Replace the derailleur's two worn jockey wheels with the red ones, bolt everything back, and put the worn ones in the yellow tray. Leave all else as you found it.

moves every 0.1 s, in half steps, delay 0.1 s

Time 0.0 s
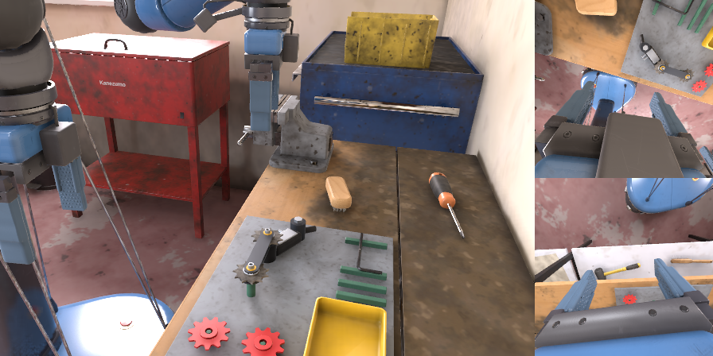C526 R441566347500600500511500599094e380533393 L499552406500600500489500401094e442516457

hold
B503498505
B510493516
B517488528
B520487531
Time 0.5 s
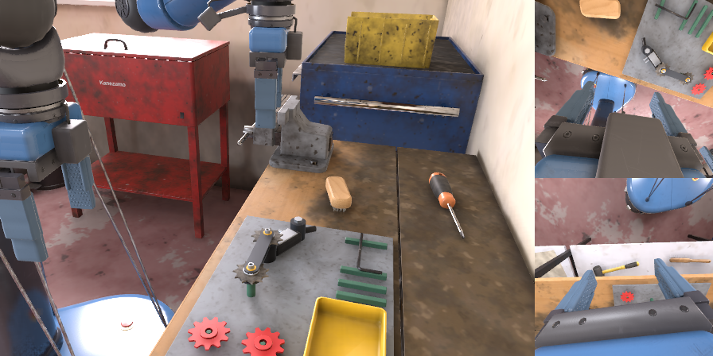C526 R445565347501600500508500600094e383533392 L501551408500600500492500400094e443516457

B515490523
hold
hold
hold
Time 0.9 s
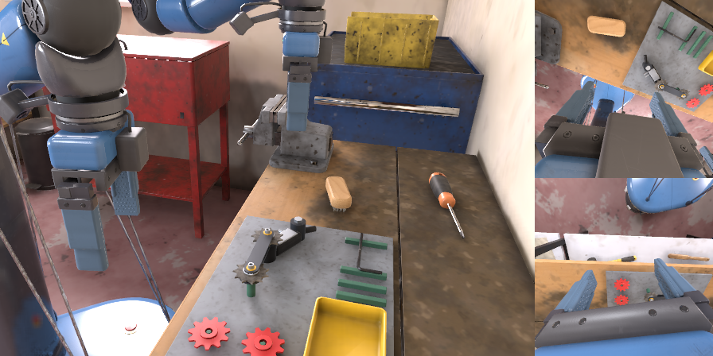C526 R458567346499600500502500600094e392533387 L511553410499600500497500400094e448516457

hold
hold
hold
hold
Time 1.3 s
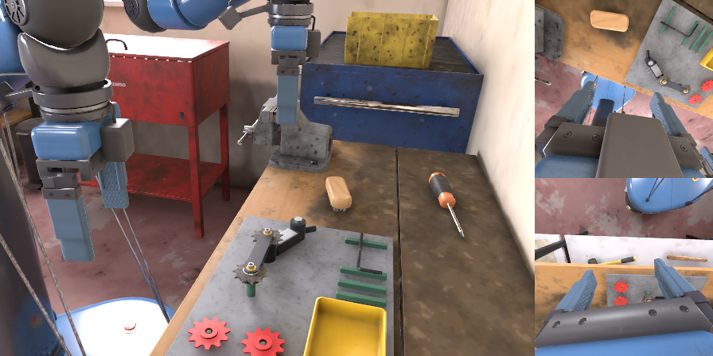C526 R455565347501600500502500600094e391533388 L507551411500600500497500400094e447516457

hold
hold
hold
R508500509500522500460 L503498510500498500500
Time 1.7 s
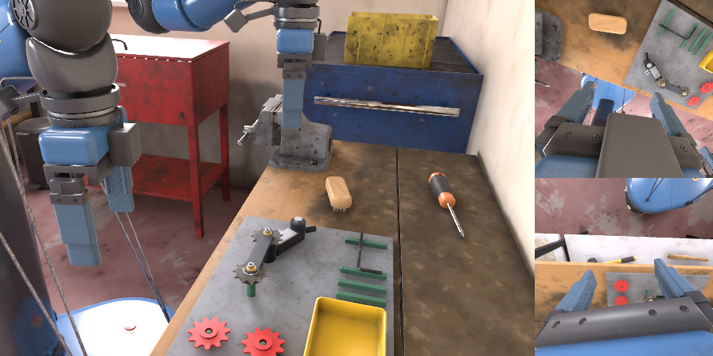C526 R456566347500600500502500600094e392533388 L509552411500600500497500400094e447516457

R522506517500548500460 L513500518500496500500
R537510527500572500460 L525502529500492500500
R544510534500588500500 L532502541500488500500
R546510538500596500500 L535500554500486500500
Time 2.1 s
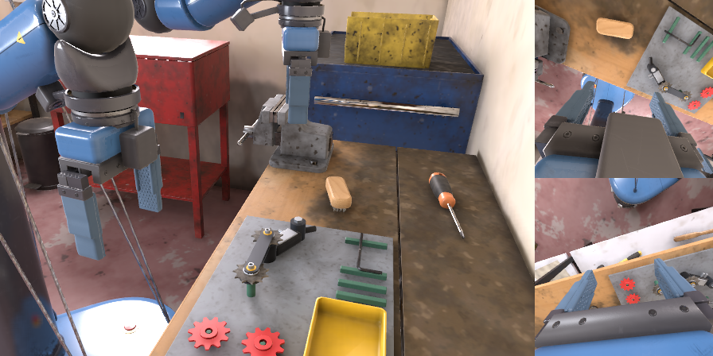C526 R461567351500600499542501591090e393533386 L512552416500600500502500400094e448516459

R543510537500600500460 L537498564500484500500
R543510537501602497460 L537498569500482500500
R546510538501602497460 L537498569500482500500
R546510538500602500460 L535500565500484500500
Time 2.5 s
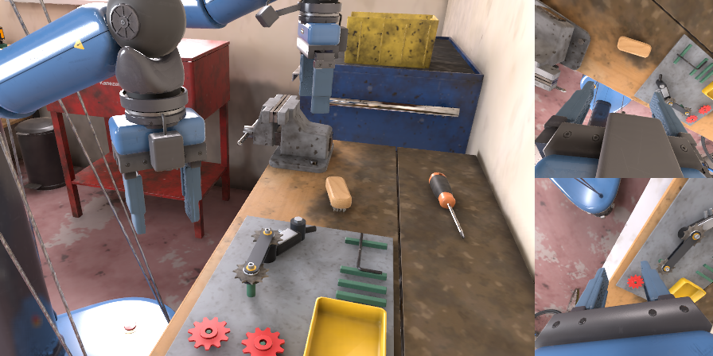C526 R471570359500600499593500537054e397533383 L520552430500600500514500401094e452516464

R548510537500602500460 L529500560502486499500
R546510538501602497470 L521500550502488499500
R547510539501606497500 L513500537500492500500
R547510539502608499500 L507498524500494500500
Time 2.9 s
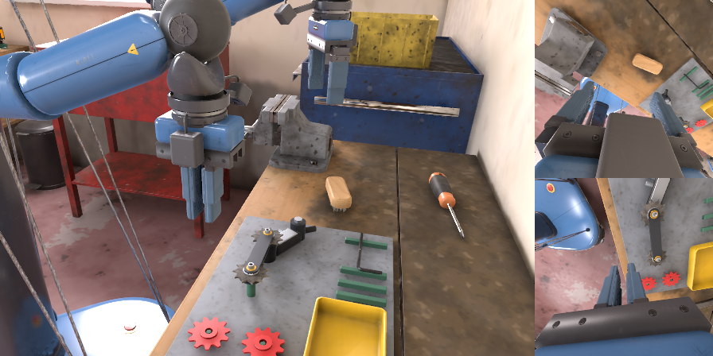C526 R481572368500600499592500462013e404533381 L526552442500600500524500403094e454516469

R547512539500606500500 L503498510
R546512538500602500500
R539508530501584497500
R527504521501558497500 L500500500
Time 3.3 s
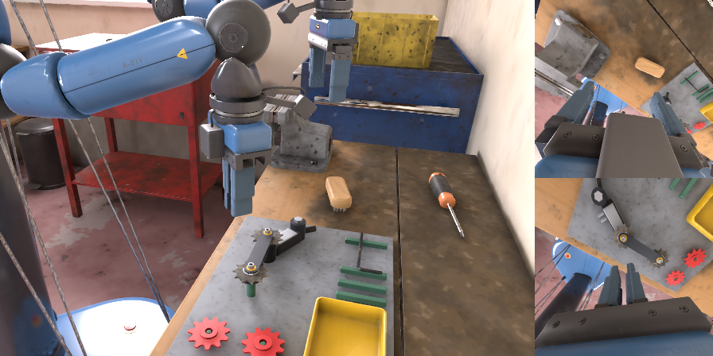C526 R492575376499600500539500408013e413533381 L527552444500600500526500403094e455516471

R512502512500530500500
hold
hold
hold
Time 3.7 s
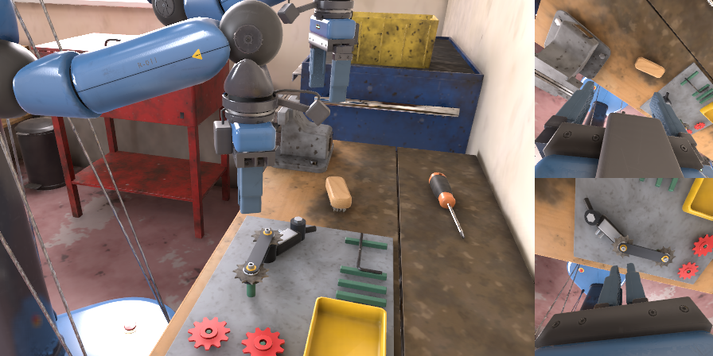C526 R494575378499600500520500402013e416532381 L527552444500600500526500403094e455516471

R502504499
R507510500
R510516501
R513520502
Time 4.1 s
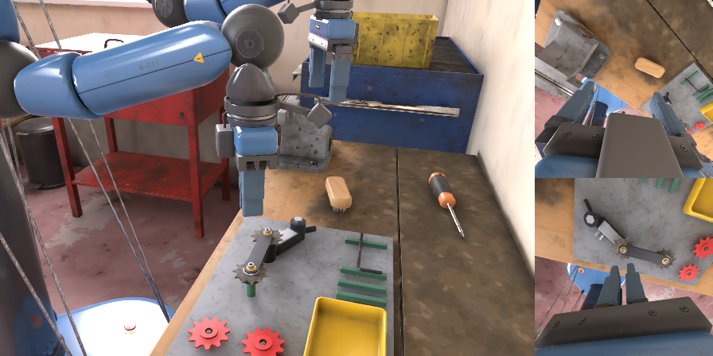C526 R495577378499600500521500402013e417532381 L527552444500600500526500403094e455516471

R514520501499502498500
R514520501
R513522502
R513522502
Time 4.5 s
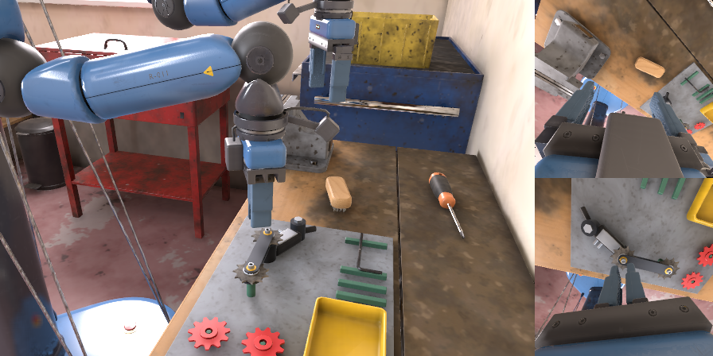C526 R498582379500600500520500402013e419532381 L527552444500600500526500403094e455516471

R513518502
R507512500502500499487
R504504500
R500500500
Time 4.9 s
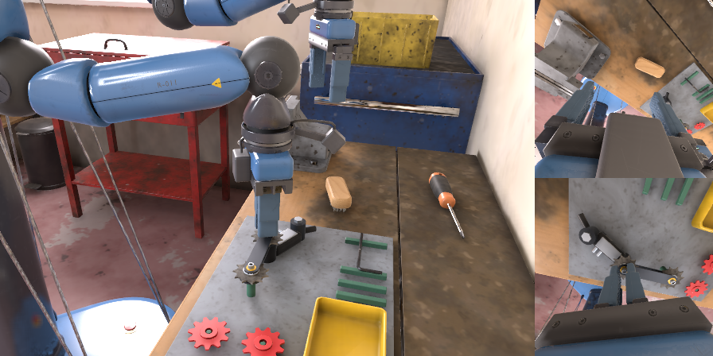C526 R500585379500600500520500402013e420531381 L527552444500600500526500403094e455516471

hold
R499498503500492500500
R499498503500450500500
R499498503500406500500
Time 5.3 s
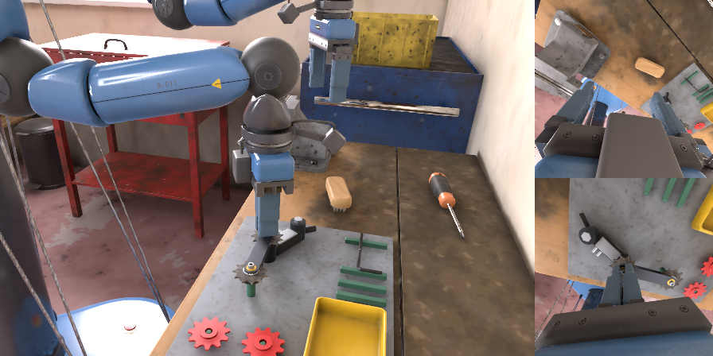C526 R500585379500600500527500404007e420531381 L527552444500600500526500403094e455516471

R499500503500384500500
R499500503501380502500
R499500503501380502500
R498500504501380502500
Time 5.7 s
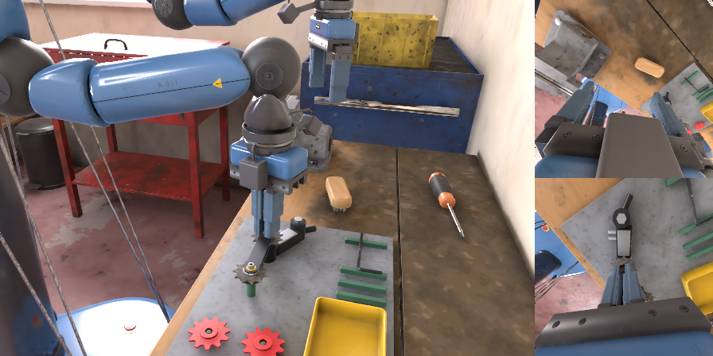C526 R501585378500600500590500456007e421531381 L527552444500600500526500403094e455516470

R498500504503380501500
R498500504503380501500
R496500505501380502500
R496500505500378500500
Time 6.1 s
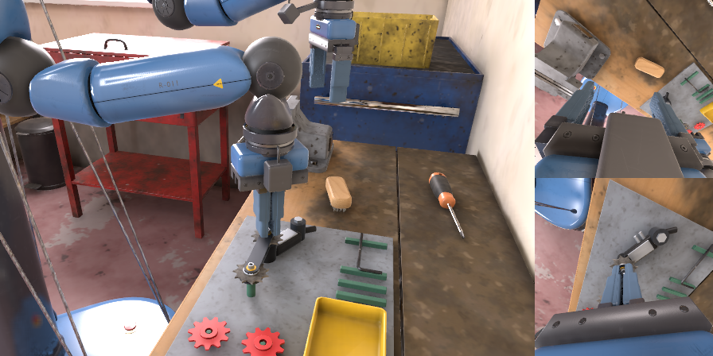C526 R501585378500600500591500543007e421531381 L527552444500600500526500403094e455516471

R495500503501380502500
R495500503501380502500
R495500503501380502500
R495500503501380502500
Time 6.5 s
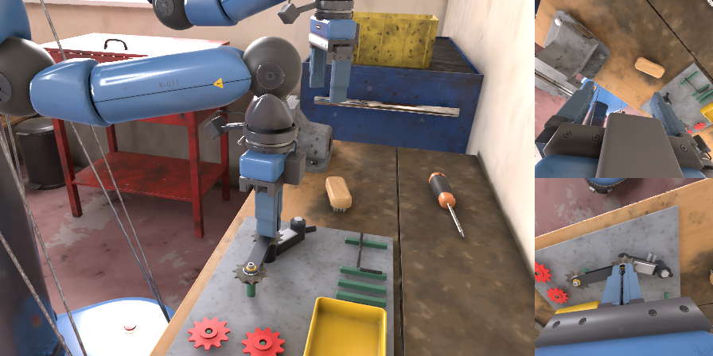C526 R501585379501600500523500597007e421531381 L527552444500600500526500403094e455516471

R494500501499380503500
R494500501499380503500
R494500501499380503500
R494500501501380502500
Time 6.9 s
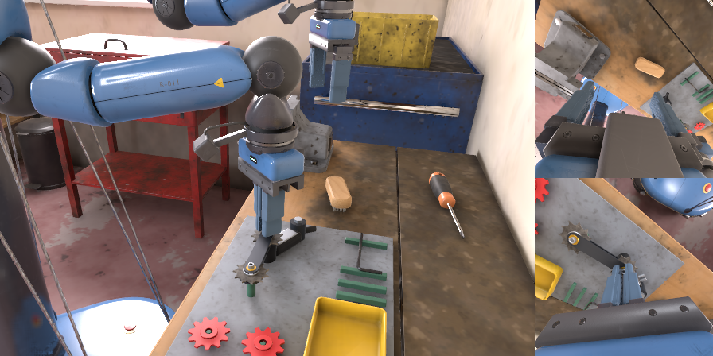C526 R501585379500600500438500579007e421531381 L527552444500600500526500403094e455516471

R495500499501380502500
R495500499500380500500
R495500499498380501500
R496500498498380501500
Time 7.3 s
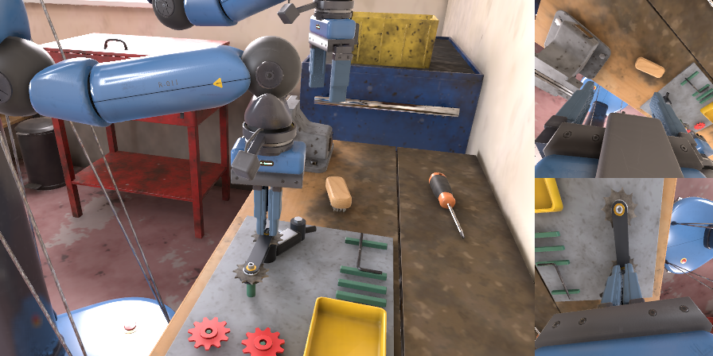C526 R501585379501600500400501501007e421531381 L527552444500600500526500403094e455516471

R497500499500380500500
R497500499500382500500
R497500499500382500500
R499500498500390500510
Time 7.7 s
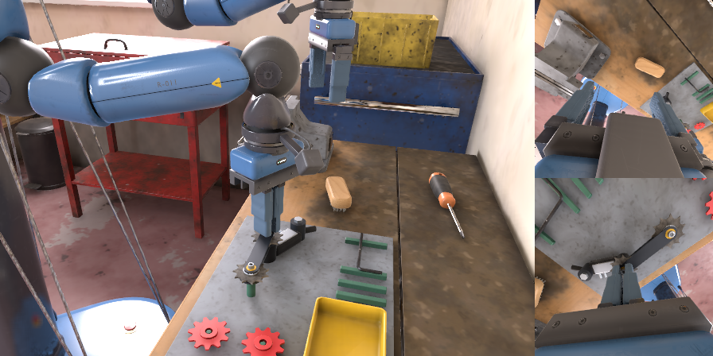C526 R501585379501600500437500422007e420531381 L527552444500600500526500403094e455516471

R499500498498430501506
hold
R500500500500496500500
hold
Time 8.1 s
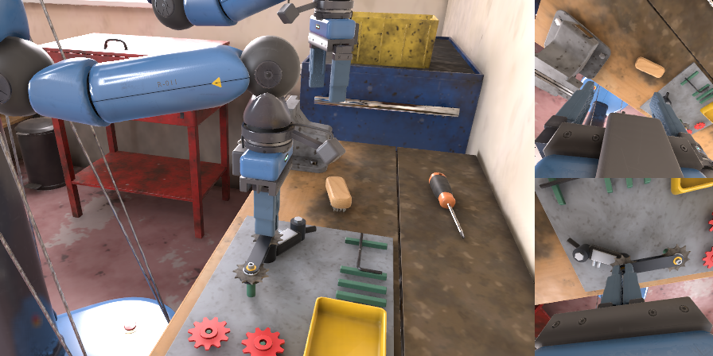C526 R501585379500600500475500403013e421531381 L527552444500600500526500403094e455516471

hold
hold
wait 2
R500498500500550500500
R500498500500600500500
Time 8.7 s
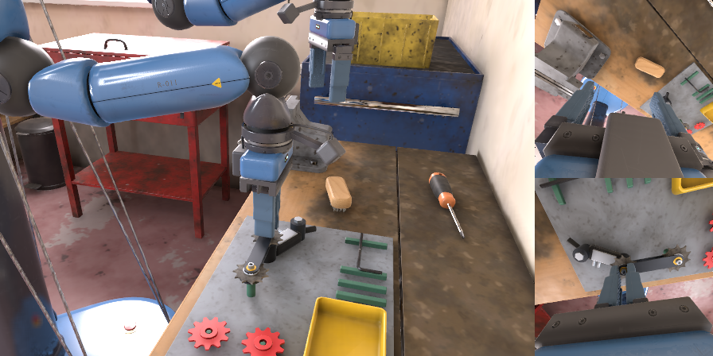C526 R501585379500600500470500405013e421531381 L527552444500600500526500403094e455516471

R500500500500616500500
R500500500500618500500
R498500501500618500500
R498500501500618500500
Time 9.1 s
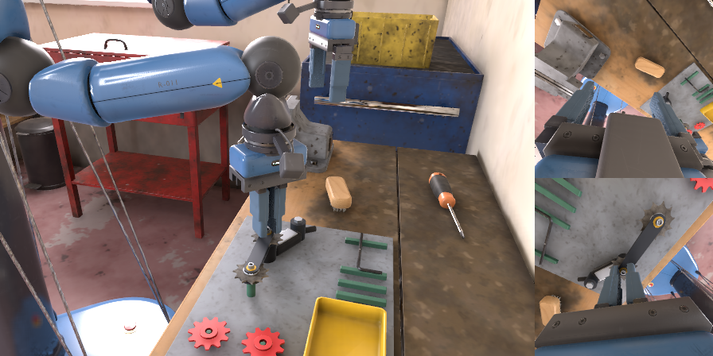C526 R501585379500600500408500462013e421531381 L527552444500600500526500403094e455516471

R500500500500620500500
R500498500500620500500
R500498500500618500500
R500500500500618500500
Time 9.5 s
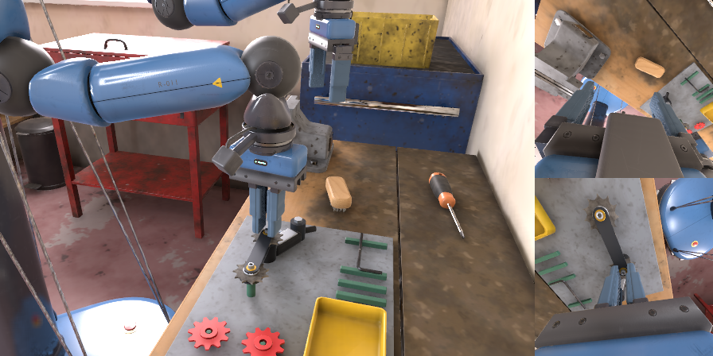C526 R501585379500600500413500549013e421531381 L527552444500600500526500403094e455516471

R500500500500618500500
R500500500500618500500
R500500500500620500500
R498500501500620500500
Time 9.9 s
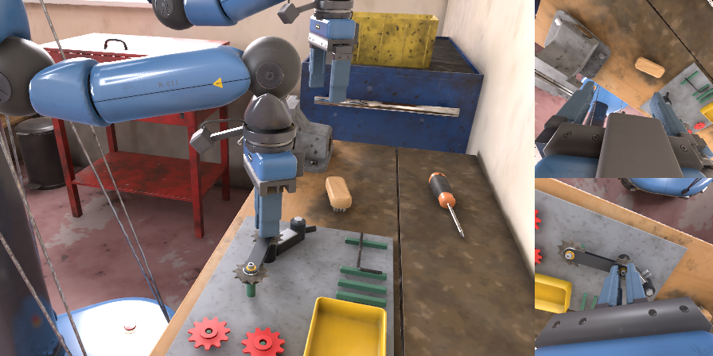C526 R501585379500600500483500599013e421531381 L527552444500600500526500403094e455516471

R498500501500618500500
R500500500500618500500
R500498500500618500500
R500498500500618500500
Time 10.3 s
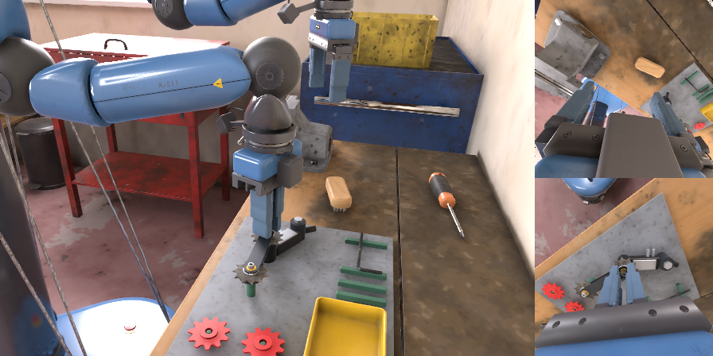C526 R501585379500600500567500575013e421531381 L527552444500600500526500403094e455516471

R500500500500618500500
R500500500500618500500
R500500500500620500500
R500500500500620500500
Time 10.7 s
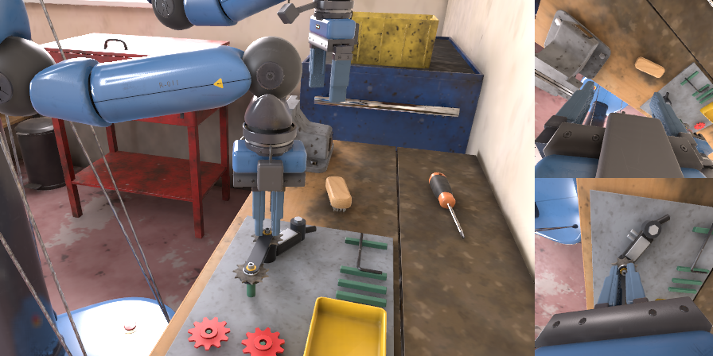C526 R501585379500600500600500495013e421531381 L527552444500600500526500403094e455516471

R500500500500618500500
R499500498500618500500
R497500499499618498500
R498498501499610498487
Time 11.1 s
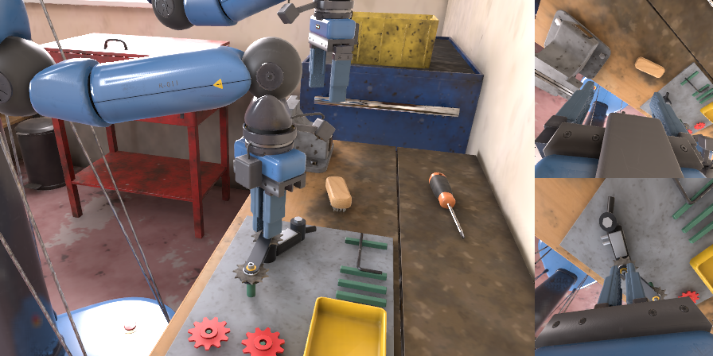C526 R501585379500600501558500418013e421531381 L527552444500600500526500403094e455516471

R501498502500568500500
R500500500500516500500
R500500500500454500500
R500498500500406500500
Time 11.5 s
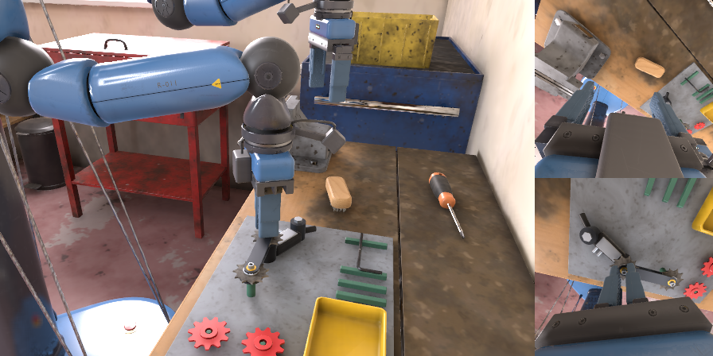C526 R500586379500600500527500404011e420531381 L527552444500600500526500403094e455516471

R501498502501386502500
R499498503500380500500
R499498503500382500500
R499498503500382500500
